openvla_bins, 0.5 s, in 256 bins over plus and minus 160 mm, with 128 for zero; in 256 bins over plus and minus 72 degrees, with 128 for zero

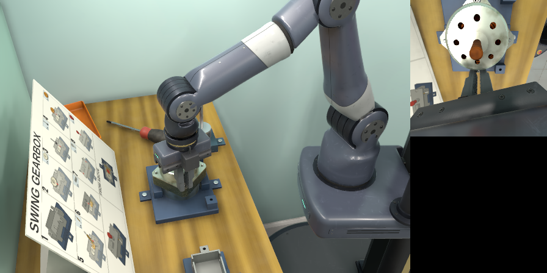R -45 102 991, 2 77 64, 87 -32 37, 9. Base. Camera 791, -1 -77 -63

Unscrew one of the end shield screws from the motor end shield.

126 128 127 129 167 161 56 128 128 128
